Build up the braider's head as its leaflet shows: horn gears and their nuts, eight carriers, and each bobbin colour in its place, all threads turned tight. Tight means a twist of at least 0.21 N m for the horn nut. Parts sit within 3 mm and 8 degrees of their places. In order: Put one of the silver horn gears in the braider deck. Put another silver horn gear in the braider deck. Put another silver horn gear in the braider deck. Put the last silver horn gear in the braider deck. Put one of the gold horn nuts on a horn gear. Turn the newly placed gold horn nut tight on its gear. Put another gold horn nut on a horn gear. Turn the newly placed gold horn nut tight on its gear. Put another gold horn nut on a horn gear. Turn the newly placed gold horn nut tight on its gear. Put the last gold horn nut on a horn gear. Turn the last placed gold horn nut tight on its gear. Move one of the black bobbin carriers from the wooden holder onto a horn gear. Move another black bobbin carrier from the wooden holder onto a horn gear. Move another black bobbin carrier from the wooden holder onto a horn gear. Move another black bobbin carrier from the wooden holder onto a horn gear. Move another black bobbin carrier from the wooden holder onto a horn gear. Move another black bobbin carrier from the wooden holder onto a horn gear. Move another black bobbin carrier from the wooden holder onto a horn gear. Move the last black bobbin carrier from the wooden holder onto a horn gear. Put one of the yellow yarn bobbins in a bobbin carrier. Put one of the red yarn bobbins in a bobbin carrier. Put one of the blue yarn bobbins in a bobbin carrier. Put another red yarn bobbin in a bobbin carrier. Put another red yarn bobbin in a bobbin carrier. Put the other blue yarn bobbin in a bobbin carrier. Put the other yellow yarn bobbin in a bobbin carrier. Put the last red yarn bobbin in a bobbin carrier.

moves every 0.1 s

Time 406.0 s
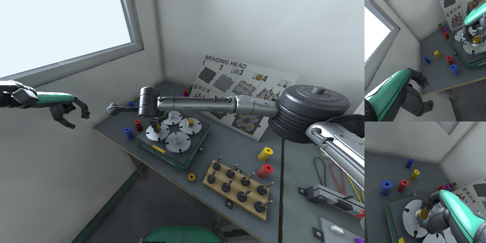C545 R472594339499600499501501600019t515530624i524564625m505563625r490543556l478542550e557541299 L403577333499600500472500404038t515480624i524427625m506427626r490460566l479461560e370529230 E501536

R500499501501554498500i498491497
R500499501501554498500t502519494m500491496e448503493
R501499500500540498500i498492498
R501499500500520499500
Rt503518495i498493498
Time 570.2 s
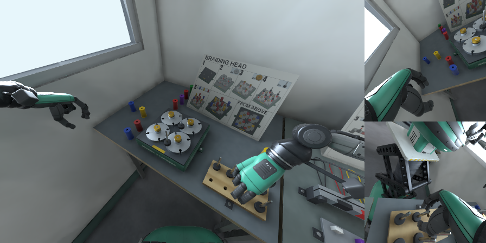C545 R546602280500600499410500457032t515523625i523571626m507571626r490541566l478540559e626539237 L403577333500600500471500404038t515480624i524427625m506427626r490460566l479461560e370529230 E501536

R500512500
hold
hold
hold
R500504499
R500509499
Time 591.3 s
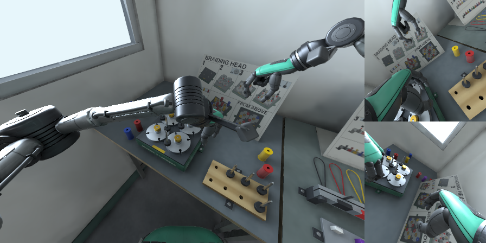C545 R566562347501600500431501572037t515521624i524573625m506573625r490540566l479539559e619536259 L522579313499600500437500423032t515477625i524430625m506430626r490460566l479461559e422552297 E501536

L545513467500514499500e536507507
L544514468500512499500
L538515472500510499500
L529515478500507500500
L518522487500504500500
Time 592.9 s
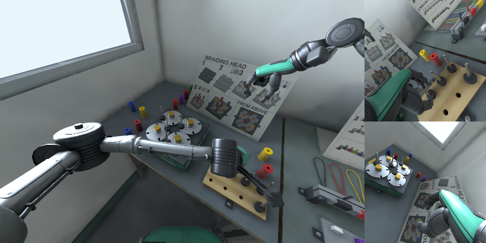C545 R566562347500600500431501572037t515521624i524573625m506573625r490540566l479539559e619536259 L542605298500600500424500435032t515477625i524430625m506430626r490460566l479461559e438564296 E501536

L500514500
L500510499
L500506499
hold
L500501500
hold
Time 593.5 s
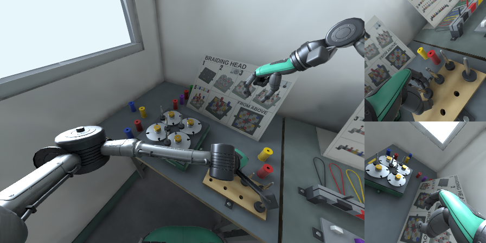C545 R566562347500600500431501572037t515521624i524573625m506573625r490540566l479539559e619536259 L542609298500600500424500435032t515477625i524430625m506430626r490460566l479461559e438566295 E501536

hold
Lt500494500i499505500m500506500
hold
Li500505500
Lt500493500i500505500m500506500
Li500505500
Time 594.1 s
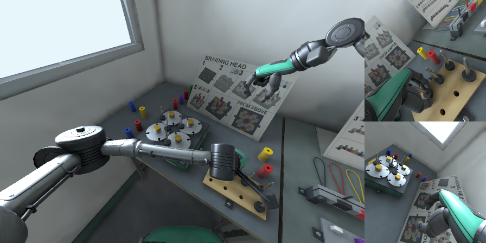C545 R566562347500600500431501572037t515521624i524573625m506573625r490540566l479539559e619536259 L542609298500600500424500435023t515474625i524436626m506436626r490460566l479461559e438566296 E501536

Lt501492498i499503499m500503499r500500499
Lt502481494i499507497m499507496r500500497l500500498
Lt503475491i498509496m499509495
L500498501t502478493i499509497r500500497l501500497
L500492501t502477492i498511497m500510496r500500497
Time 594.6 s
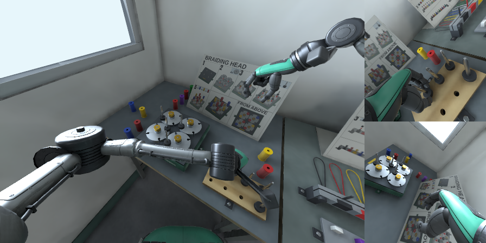C545 R566562347500600500431501572037t515521624i524573625m506573625r490540566l479539559e619536259 L542608298500600500424500435019t515471624i524436625m506437625r490460563l479461557e438565295 E501536

L499484501t502475491i498513496m500512495l501499498
L498479502500499500500r500500497l500500498
L489476508500495500500l500500498
L477473518500490500500t502476491r500500497l500500498e483486504
L466474528500486500500
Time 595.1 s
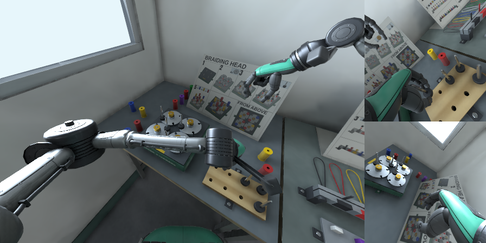C545 R566562347500600500431500572037t515521624i524573625m506573625r490540566l479539559e619536259 L535597303500600500430500428019t515471624i524436625m506437625r490460559l479460554e435561297 E501536

L460478533500483500500t502477492m500511495r500499497l500499498
L457483535500482501500
L456486535500481501500
L456489535500482501500t501477492i498512496m499511495r500499499l500499499e471491494
L457492535500483500500e471491492
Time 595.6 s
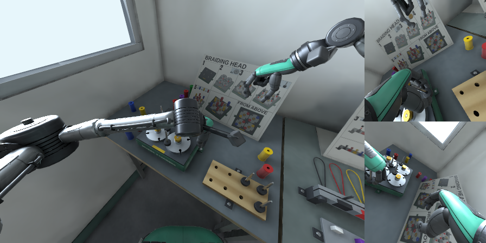C545 R566562347500600500431500572037t515521624i524573625m506573625r490540566l479539559e619536259 L514590321500600500455500411019t515471624i523436625m506437625r490459557l478459552e420557295 E501536

L463497531500486500500
L472505522500491500500t502478492r499498499
L483508513500495501500
hold
hold
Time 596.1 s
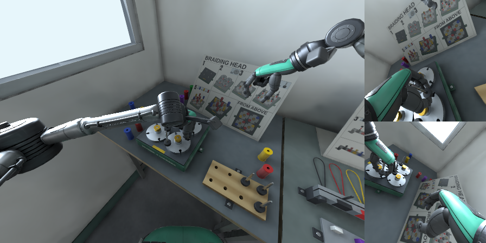C545 R566562347500600500431501572037t515521624i524573625m506573625r490540566l479539559e619536259 L504591329500600500466500406019t515471624i523436625m506437625r490457556l478459551e412556292 E501536

Lt502476492i499513496
hold
L500500500
L500502499
L500504498
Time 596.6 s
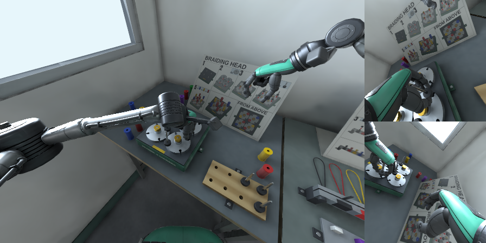C545 R566562347500600500431501572037t515521624i524573625m506573625r490540566l479539559e619536259 L504592329500600500466500406019t514471624i524437625m506437625r490457556l478459551e412556292 E501536

L500505498
L500505499
L500507500
L499508500
L499509500
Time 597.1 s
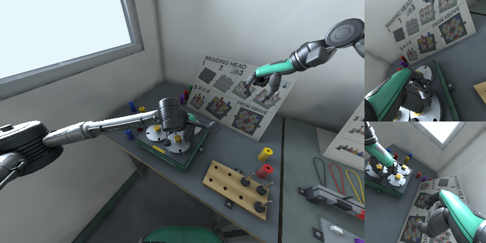C545 R566562347500600500431501572037t515521624i524573625m506573625r490540566l479539559e619536259 L504595329500600500466500406019t514471624i524437625m506437625r490457556l478459551e412558291 E501536

L500508499t502477492i498511496
L500505499
L500502500
hold
Lt502476492i497512496
hold
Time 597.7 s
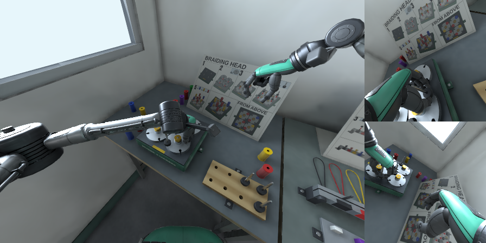C545 R566562347500600500431500572037t515521624i524573625m506573625r490540566l479539559e619536259 L504597329500600500466500406019t514471624i524437625m506437625r490457556l478459551e412559291 E501536

Lt501487497i499506498m500506498
Lt501500500i501500500m500501500
Lt500501500i501499500m500499500
Lt500502500i500499500m500498500
Lt500502500i500498500m500498500
Lt500503500i500497500m500497500
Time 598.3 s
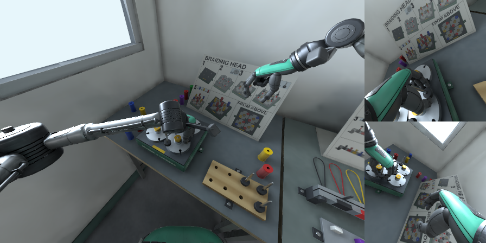C545 R566562347500600500431501572037t515521624i524573625m506573625r490540566l479539559e619536259 L504597329500600500466500406023t514473624i524434625m506435625r490457556l478459551e412559291 E501536

Lt500505500i500495500m500494500r500502504l500501502
Lt500505500m500494500r500501503l501502505
Lt500505500m501494500r500502507l500501504
Lt501505500
L500494499r500500504l500500502
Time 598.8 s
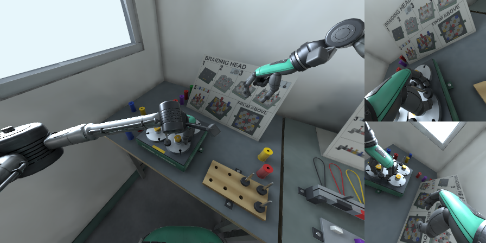C545 R566562347500600500431501572037t515521624i524573625m506573625r490540566l479539559e619536259 L504597329500600500466500406032t514476624i524430625m506429625r490459561l478460555e412559291 E501536

L500483499t501501500r500500504l501501504
L500470500t500494500i499502500m500502500r500500502l501501503
L500464500t501488498i499505499m499505499r500500499l501500500e502483507
L502460499500501500500t500500501i499500500m499500500r500500501l500500501e503481508
L506459496500504500500t500503501m500500501e506481509
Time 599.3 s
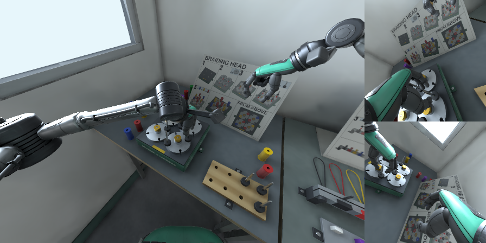C545 R566562347500600500431501572037t515521624i524573625m506573625r490540566l479539559e619536259 L504583328500600500466500406025t516471623i523433625m506430624r490459564l479461558e412553293 E501536

L515464489500508500500i500497501e512486509
L528475479500511500500e521490511
L538489471500514500500l501500500e527495511
L543501467500516500500
L544509467500518500500
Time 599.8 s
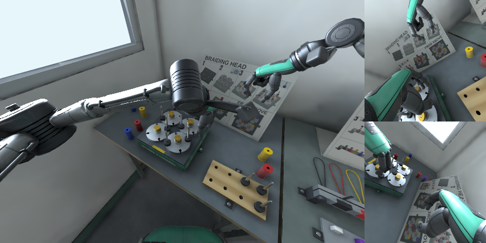C545 R566562347500600500431501572037t515521624i524573625m506573625r490540566l479539559e619536259 L518573318500600500448500415032t515477625i523430626m507429626r490459566l479461560e423549299 E501536

L544514467499519500500
L544515467499519499500
L544515466500518499500
L544515467500517499500e535504502
L543516467500515500500
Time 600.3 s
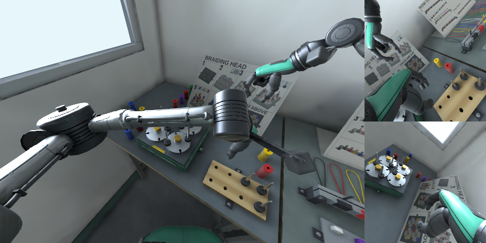C545 R566562347501600500431501572037t515521624i524573625m506573625r490540566l479539559e619536259 L538580303500600500426500433032t515477625i523430626m507429626r490459566l479461559e440552300 E501536

L537517472500512500500
L528517478500508499500
L517524487500504499500
L507534494500502499500
L501539499
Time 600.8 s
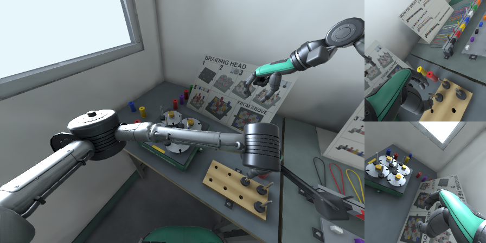C545 R566562347500600500431501572037t515521624i524573625m506573625r490540566l479539559e619536259 L553592292499600500416499446032t515477625i523430626m507429626r490459566l479461559e450557299 E501536

L499535500
L499524499
L500512499
L500503500
hold
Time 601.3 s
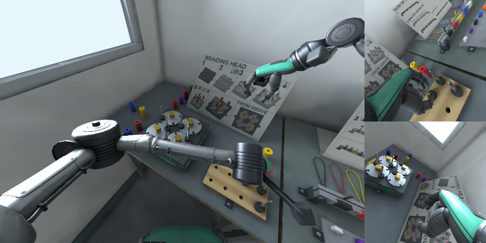C545 R566562347500600500431500572037t515521624i524573625m506573625r490540566l479539559e619536259 L553603291500600500416500446032t515477625i523430626m507429626r490459566l479461559e449562297 E501536

hold
hold
L500504500e499498501
L500509499
L500513500
L500513499
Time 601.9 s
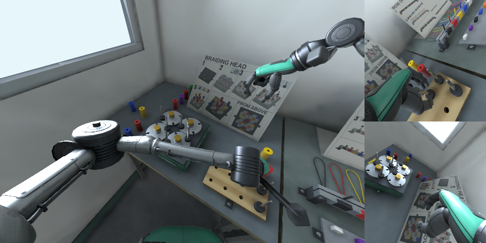C545 R566562347500600500431501572037t515521624i524573625m506573625r490540566l479539559e619536259 L553607292500600500416500446032t515477625i523430626m507429626r490459566l479461559e449562297 E501536

L499510500
L500507500
L500503500
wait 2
Li501500500
hold
Lt500494500i501506500m500501500
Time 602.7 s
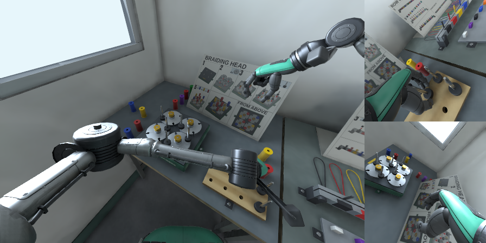C545 R566562347500600500431501572037t515521624i524573625m506573625r490540566l479539559e619536259 L553609292500600500416500446032t515477625i524430626m507429626r490459566l479461559e449564296 E501536

hold
Li500506500
Lt500499500i499504500
Lt501489497i499506498m500507498r500500498l500500499
Lt502478492i498511496m499512495r500500497l500500497
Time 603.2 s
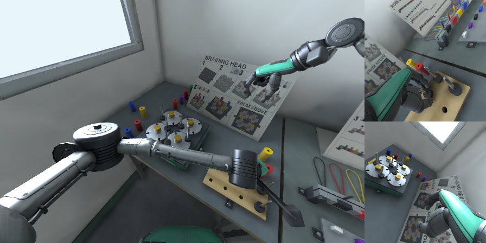C545 R566562347500600500431501572037t515521624i524573625m506573625r490540566l479539559e619536259 L553609291500600500416500446022t515472624i524436626m506433625r490459565l479461559e449564296 E501536

Lt503470488i498515494m499514494l501500497
Lt503472489m499510496r500500497
L500497501i497516495r500500497l501499498
L500491501l501500498
L500484501r500500497l500500498
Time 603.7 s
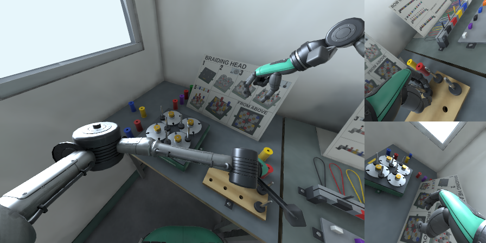C545 R566562347500600500431501572037t515521624i524573625m506573625r490540566l479539559e619536259 L553607291500600500416500446019t515469624i524435626m505436624r490459561l479461555e448563296 E501536

L500478501500499500500l500500498
L496471507500497500500
L488463515500495500500t502481494i498513496m501506498r500499497l500499498
L479462527500493500500t502482494l500499498e482481508
L472468535500492500500e474482506
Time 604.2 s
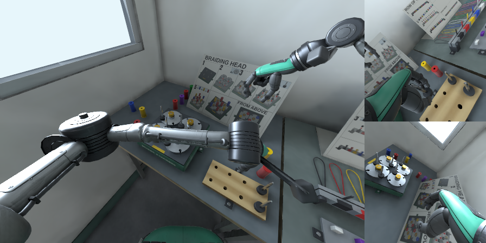C545 R566562347500600500431500572037t515521624i524573625m506573625r490540566l479539559e619536259 L547591299500600500420500440019t515470624i524435626m506435624r490459558l478460552e445557299 E501536

L467477541500491500500t502479493i498514495m500507497r500499498l500499499
L466482543500490500500t502482494i498513496m500506498l500499499
L465487544500489500500r500499499
L465488545500489501500i498512496r500499499
L464489545500488501500
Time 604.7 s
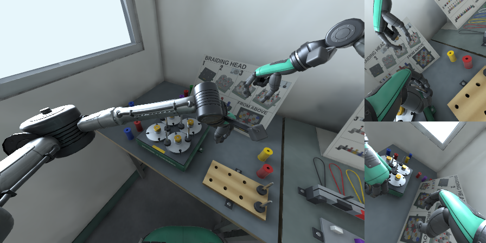C545 R566562347500600500431500572037t515521624i524573625m506573625r490540566l479539559e619536259 L532584319500600500431500428019t515470624i524435626m506435624r490458556l478459551e430553299 E501536

L465488544500488500500e477490497
L464489544500488500500
L465488544501488500500
L465489545501488501500
L465489545501489501500
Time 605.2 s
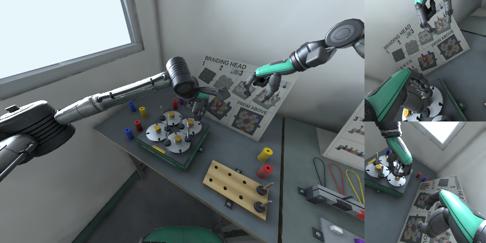C545 R566562347500600500431500572037t515521624i524573625m506573625r490540566l479539559e619536259 L514579341500600500447500415019t515470624i524435625m506435624r490457556l478459551e421549298 E501536

L464493545500489500500
L464499544500490500500
L468511540500491500500t503479493i498514495m500508497e491500497
L474525532501492500500t503476492i497515495m500509497e494506497
L483534521501494500500t504473490i497517494m499510496e496511496
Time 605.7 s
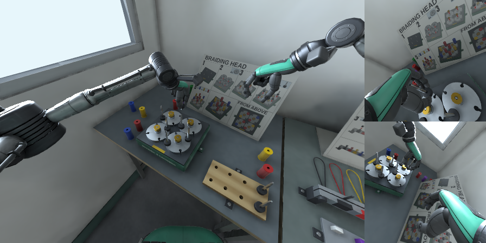C545 R566562347500600500431501572037t515521624i524573625m506573625r490540566l479539559e619536259 L497583363500600500463500407019t515470624i524436625m506435624r490457556l478459551e416548296 E501536

L491533510501496500500
L497523503501498500500
L499512500t503477492i497515495m500509497
L500503500500499500500t503482494i498512496m501506498
hold
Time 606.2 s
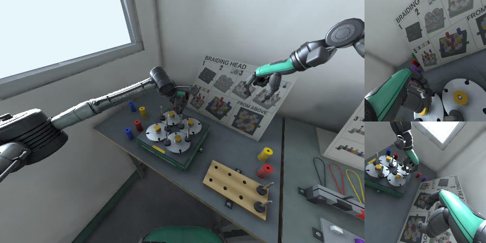C545 R566562347500600500431501572037t515521624i524573625m506573625r490540566l479539559e619536259 L495592365500600500467500406019t515470624i524436625m506435624r490457556l478459551e415553295 E501536

L501499499
hold
L501500498
L501502497
hold
